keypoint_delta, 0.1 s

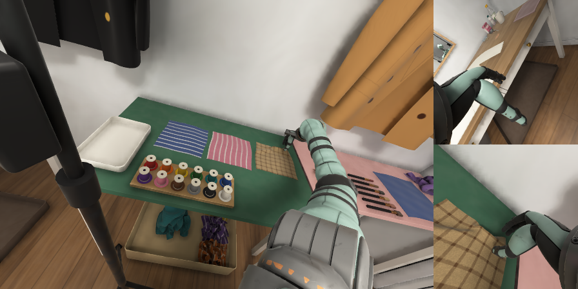R 475 454 639, 0 100 0, 27 0 96, 36, tips 13 15 104, 17 63 105, 3 64 105. L -542 331 32, 0 100 0, 89 0 -45, 81, tips 13 10 103, 18 -89 104, 3 -89 105. Base. Head -55 30. Camera 499, 17 63 76, 97 -26 0

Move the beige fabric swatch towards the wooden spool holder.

R516502499501500506503500496t500500500i500501500m500500500 L500500500 B500500500
